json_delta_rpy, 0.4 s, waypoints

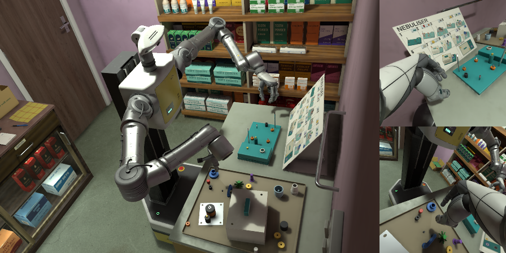R 419 -244 141, -4 -3 -100, -52 85 0, 15, tips 15 29 134, 17 73 136, 7 47 80, -11 43 71. L 529 300 109, -1 -38 -93, -94 31 -11, 32, tips 15 -27 134, 25 -74 136, 7 -75 135, -11 -43 71. Base. Camera 832 -1061 1168, -39 65 -65, 91 37 -18

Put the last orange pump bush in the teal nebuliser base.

{"right": {"position": {"x": -36.2, "y": -139.6, "z": -44.3}, "rotation": {"roll": 1.1, "pitch": -1.2, "yaw": -19.5}, "grip": 0.14, "thumb": {"thumb_x": 0.1, "thumb_y": -0.2, "thumb_z": 0.0}, "index": {"index_x": -0.1, "index_y": -0.3, "index_z": -0.1}, "middle": {"middle_x": -0.1, "middle_y": 0.2, "middle_z": -0.2}, "ring": {"ring_x": 0.0, "ring_y": -0.2, "ring_z": -0.7}}, "left": {"position": {"x": 0.0, "y": -0.2, "z": -0.2}, "grip": 0.30, "thumb": {"thumb_x": 0.3, "thumb_y": -0.6, "thumb_z": -0.6}, "index": {"index_x": 0.8, "index_y": -0.1, "index_z": -0.3}, "middle": {"middle_x": 0.0, "middle_y": -0.3, "middle_z": -0.5}, "ring": {"ring_x": 0.0, "ring_y": 0.0, "ring_z": -0.1}}}
